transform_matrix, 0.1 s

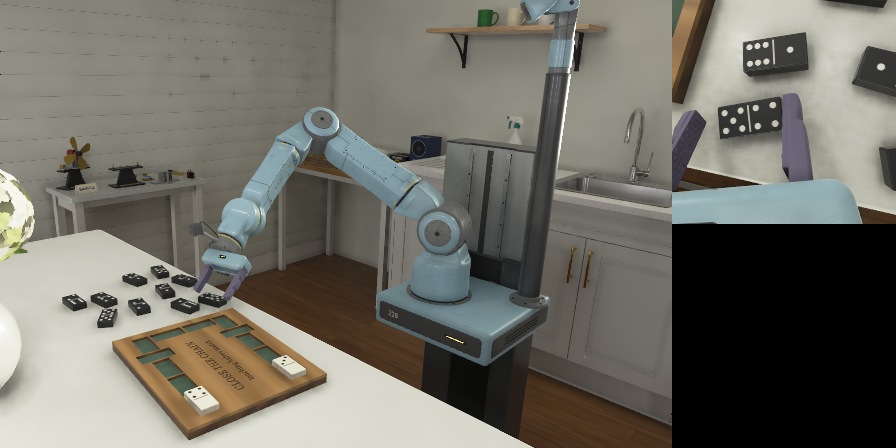R 612 -237 29, 76 23 -61, 28 -96 0, 68. Base. Camera 1201 719 488, -69 -67 -27, -70 72 3
matrix: 0.582 0.285 0.762 0.612 0.170 -0.959 0.228 -0.237 0.796 -0.004 -0.606 0.029; gripper: 0.068
base: 0.000 0.000 0.000

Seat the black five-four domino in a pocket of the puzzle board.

matrix: 0.582 0.285 0.761 0.612 0.170 -0.958 0.229 -0.236 0.795 -0.004 -0.607 0.022; gripper: 0.059
